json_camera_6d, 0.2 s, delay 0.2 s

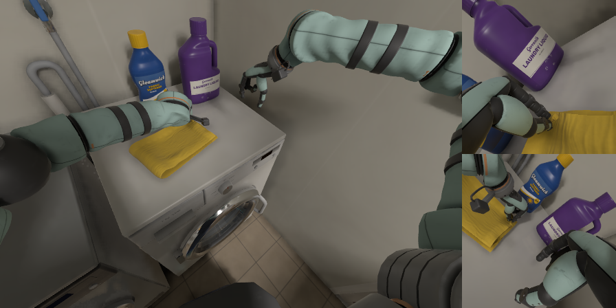R 57 -156 495, -7 65 76, -72 -56 41, 32, tips 13 9 105, 13 70 106, 5 37 62. L -151 -129 627, -9 39 92, 6 92 -39, 0, tips 11 -32 105, 16 -43 106, 5 -38 53. Base. Head -20 38. Camera 1289, 7 -65 -76
{"right": {"position": [0.057, -0.156, 0.495], "rotation": [-0.692, 0.513, -0.508, -0.718, -0.562, 0.411], "gripper": 0.032, "thumb": [0.013, 0.009, 0.105], "index": [0.013, 0.070, 0.106], "middle": [0.005, 0.037, 0.062]}, "left": {"position": [-0.151, -0.129, 0.627], "rotation": [0.994, -0.017, 0.108, 0.058, 0.920, -0.388], "gripper": 0.000, "thumb": [0.011, -0.032, 0.105], "index": [0.016, -0.043, 0.106], "middle": [0.005, -0.038, 0.053]}, "base": [0.000, 0.000, 0.000], "head": [-0.352, 0.659]}

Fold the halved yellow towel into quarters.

{"right": {"position": [0.057, -0.156, 0.495], "rotation": [-0.692, 0.513, -0.508, -0.718, -0.562, 0.411], "gripper": 0.033, "thumb": [0.013, 0.008, 0.105], "index": [0.013, 0.070, 0.106], "middle": [0.005, 0.037, 0.062]}, "left": {"position": [-0.152, -0.133, 0.625], "rotation": [0.994, -0.018, 0.108, 0.059, 0.920, -0.388], "gripper": 0.000, "thumb": [0.013, -0.027, 0.104], "index": [0.014, -0.050, 0.105], "middle": [0.005, -0.037, 0.058]}, "base": [0.000, 0.000, 0.000], "head": [-0.352, 0.659]}
